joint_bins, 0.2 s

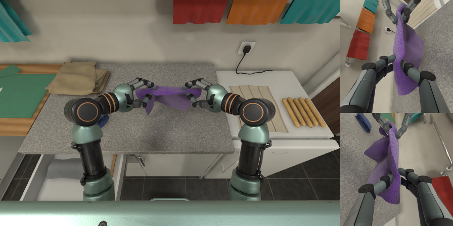R joints -1 -6 135 40 -81 -14, 499 -66 418, 64 68 -37, 50 -1 87, 4, tips 0 -11 145, 12 10 148, -12 11 147. L joints -1 -9 136 36 -82 -15, 501 70 419, 66 -65 -38, -50 0 -87, 5, tips 0 13 145, 12 -8 148, -12 -11 147. Torso joints 840. Base. Head 0 56. Camera 130 1 829, 55 0 -83, 0 -100 0

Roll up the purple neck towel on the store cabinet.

130 127 124 127 128 127 0 128 128 128 128 128 128 128 128 128 130 130 124 129 130 129 0 128 128 128 128 128 128 128 128 128 128 86 128 128 128 128
